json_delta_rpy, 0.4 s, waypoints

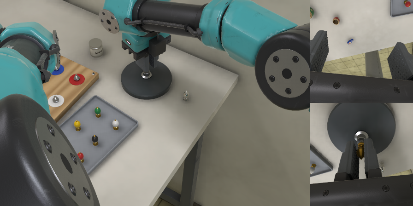R 835 -95 845, 0 0 -100, 15 -99 0, 12. L 672 256 980, 0 0 -100, 0 -100 0, 94. Camera 160 283 1621, 55 -33 -77, -50 -87 1

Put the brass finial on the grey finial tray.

{"right": {"position": {"x": -64.7, "y": 136.2, "z": 7.7}, "rotation": {"roll": 0.0, "pitch": 0.3, "yaw": -22.3}, "grip": 0.07}}
